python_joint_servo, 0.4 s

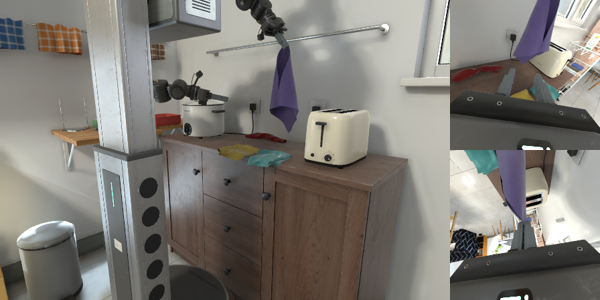R joints 121 -14 -140 85 -80 36 80, 534 -175 1248, -3 -61 -79, 100 -9 3, 2. L joints 19 38 -88 119 34 -18 22, 386 30 1032, 66 -72 -21, -74 -68 0, 40. Torso joints 943. Base. Camera -528 -755 1080, 74 64 -23, 65 -76 -1
right.servo_j([2.120, -0.236, -2.449, 1.479, -1.400, 0.622, 1.398])
right.gripper.move(0.002)
left.servo_j([0.336, 0.660, -1.541, 2.082, 0.592, -0.313, 0.380])
left.gripper.move(0.040)
torso.move(0.943)
base.move(0.000, 0.000, 0.000)

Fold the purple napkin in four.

right.servo_j([2.127, -0.229, -2.492, 1.477, -1.353, 0.745, 1.314])
right.gripper.move(0.000)
left.servo_j([0.336, 0.662, -1.541, 2.084, 0.592, -0.312, 0.380])
